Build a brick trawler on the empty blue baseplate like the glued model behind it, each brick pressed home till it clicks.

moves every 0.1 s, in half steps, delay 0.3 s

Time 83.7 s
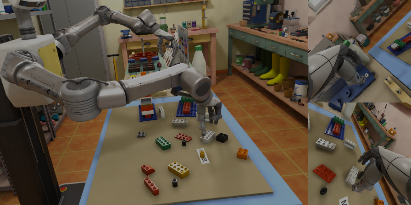C522 R535615462500600500560500580079t511503634i526598636m507598635r489543571e437561417 L508575611500600500401500517044t514479634i526419635m507419635r489456571e412516671

hold
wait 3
R496510501
R496524501
R498530500
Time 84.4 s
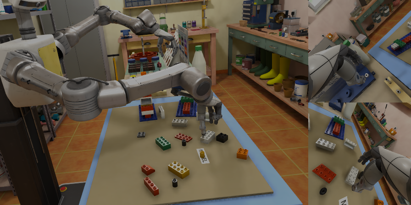C522 R535615462500600500560500580079t511503634i526598636m507598635r489543571e437561418 L508575612500600500401500517044t514479634i526419635m507419635r489456571e412516671

R498530500
R496526499
R496522499
R498512500
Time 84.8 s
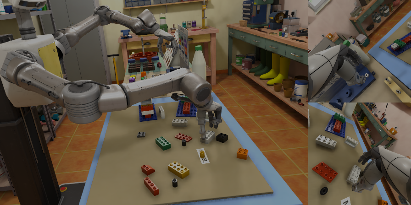C522 R535621462500600500560500580079t511503634i526598636m507598635r489543571e437563418 L508575612500600500401500517044t514479634i526419635m507419635r489456571e412516671

hold
hold
hold
R496498501t501505500i500498500m500496500
